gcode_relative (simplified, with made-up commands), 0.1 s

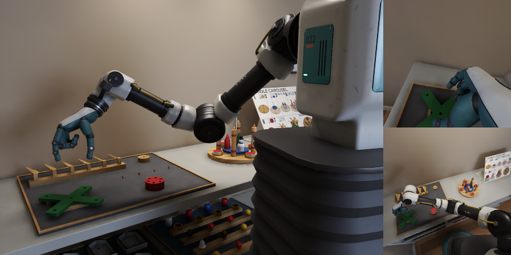R 572 -320 967, 0 39 -92, 99 10 4, 42, tips 15 8 125, 15 86 125, 6 43 74, -10 40 66, -22 39 60. Base. Camera 471 530 1205, -25 -95 -20, -97 26 0

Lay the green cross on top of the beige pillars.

G91 G1 X4.2 Y-1.4 Z-22.3 A-2.2 B0.1 C3.4 S42.3
